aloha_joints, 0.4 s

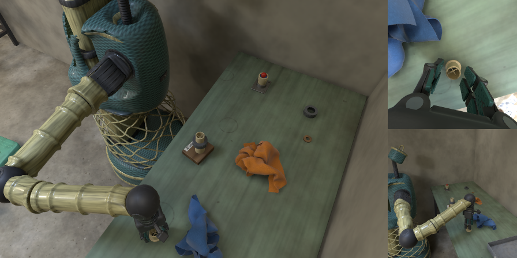R joints 134 90 61 109 95 104 -120, 554 -623 59, 1 0 -100, -65 -76 0, 48. Torso joints 413. Base. Camera 810 -811 1003, -29 51 -81, 88 48 -1
[2.346, 1.578, 1.060, 1.904, 1.651, 1.817, -2.098, 0.43, 0.413, 0.000, 0.000, 0.000]

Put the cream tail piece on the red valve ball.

[2.329, 1.593, 1.038, 1.917, 1.631, 1.782, -2.100, 0.43, 0.413, 0.000, 0.000, 0.000]
